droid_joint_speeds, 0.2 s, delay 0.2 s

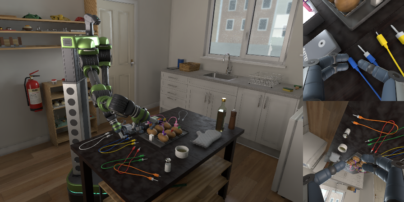R joints 62 57 52 60 -91 142, 528 -725 1067, 28 44 -85, -96 10 -26, 34, tips 0 -26 129, 12 25 131, -12 25 131. L joints -74 17 75 -26 -62 156, 351 -257 777, 58 29 -76, 8 -95 -30, 19, tips 0 18 129, 12 -18 130, -12 -18 130. Torso joints 593. Base. Camera 561 -1676 1549, -1 95 -32, 100 2 2

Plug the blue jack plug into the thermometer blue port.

[0.00, 0.00, 0.00, 0.00, 0.00, 0.00, 0.74, 0.000, 0.000, 0.000, 0.000, 0.000, 0.000, 0.000, 0.000, 0.000, 0.01, 0.00, -0.02, 0.00, 0.03, 0.00, 0.93, 0.000, -0.010, 0.001, 0.000, 0.013, 0.000, 0.000, 0.011, 0.001, 0.000, 0.000, 0.000, 0.00]
